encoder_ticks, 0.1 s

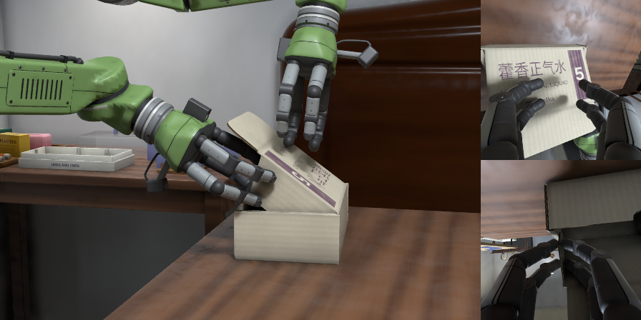R joints -67 -26 45 66 98 78 154, 425 99 99, 87 2 -49, 1 100 6, 2, tips 18 -10 146, 18 8 146, -18 11 147, -18 -7 147. L joints 11 -24 87 34 69 -134 136, 458 190 155, -9 -34 -94, 7 -94 34, 52, tips 18 34 147, 18 -34 146, -18 -34 146, -18 34 147. Torso joints 775. Base. Camera 660 -846 286, -26 95 -16, 96 27 0
1288,1752,2563,2797,3158,2937,3797,2,18,-10,146,18,8,146,-18,11,147,-18,-7,147,2175,1779,3043,2433,2837,520,3594,52,18,34,147,18,-34,146,-18,-34,146,-18,34,147,775,0,0,2048

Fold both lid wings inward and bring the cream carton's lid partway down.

1284,1746,2566,2804,3156,2942,3796,7,18,-13,146,18,12,146,-18,13,146,-18,-12,147,2175,1776,3041,2436,2838,523,3592,52,18,34,147,18,-34,146,-18,-34,146,-18,34,147,775,0,0,2048
